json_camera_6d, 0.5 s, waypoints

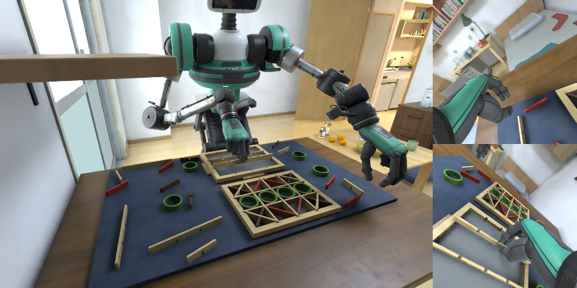R 80 51 722, 2 94 35, 33 33 -89, 0, tips 15 40 124, 23 55 125, 7 55 124, -10 42 56, -22 42 51. L 410 89 543, 4 94 33, -51 -26 82, 19, tips 15 -30 124, 23 -63 125, 6 -64 125, -10 -40 66, -21 -39 59. Base. Camera 384, -1 -92 -40
{"right": {"position": [0.080, 0.051, 0.722], "rotation": [0.944, -0.131, 0.304, 0.331, 0.327, -0.885], "gripper": 0.000, "thumb": [0.015, 0.040, 0.124], "index": [0.023, 0.055, 0.125], "middle": [0.007, 0.055, 0.124], "ring": [-0.010, 0.042, 0.056], "little": [-0.022, 0.042, 0.051]}, "left": {"position": [0.410, 0.089, 0.543], "rotation": [-0.861, 0.203, -0.467, -0.507, -0.263, 0.821], "gripper": 0.019, "thumb": [0.015, -0.030, 0.124], "index": [0.023, -0.063, 0.125], "middle": [0.006, -0.064, 0.125], "ring": [-0.010, -0.040, 0.066], "little": [-0.021, -0.039, 0.059]}, "base": [0.000, 0.000, 0.000]}

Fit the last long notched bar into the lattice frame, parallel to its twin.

{"right": {"position": [0.080, 0.057, 0.725], "rotation": [0.943, -0.132, 0.304, 0.331, 0.327, -0.885], "gripper": 0.000, "thumb": [0.017, 0.058, 0.116], "index": [0.021, 0.046, 0.121], "middle": [0.006, 0.048, 0.121], "ring": [-0.010, 0.042, 0.056], "little": [-0.022, 0.042, 0.051]}, "left": {"position": [0.410, 0.089, 0.543], "rotation": [-0.861, 0.203, -0.467, -0.507, -0.263, 0.821], "gripper": 0.019, "thumb": [0.015, -0.030, 0.124], "index": [0.024, -0.064, 0.125], "middle": [0.006, -0.064, 0.125], "ring": [-0.010, -0.041, 0.066], "little": [-0.021, -0.039, 0.059]}, "base": [0.000, 0.000, 0.000]}
